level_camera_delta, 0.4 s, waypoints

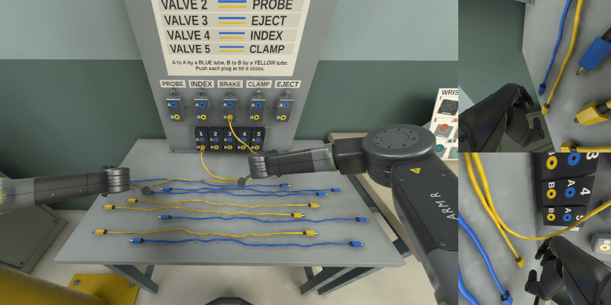R 208 522 484, 71 69 12, -17 0 99, 13, tips 17 27 106, 17 67 108, 6 44 74, -10 40 66, -21 39 59. L -474 529 392, -71 69 -12, 16 -1 -99, 13, tips 17 -27 107, 17 -67 108, 7 -44 74, -10 -40 66, -22 -39 59. Base. Head 0 38. Camera 561, 0 66 75, 100 0 0

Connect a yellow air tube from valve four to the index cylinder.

R500510500500496500501t500499500i500500500m500500500r500500499l500500500 L502522495500494500501t499501500i500500500m500500500r500500500l500500500 B500500500
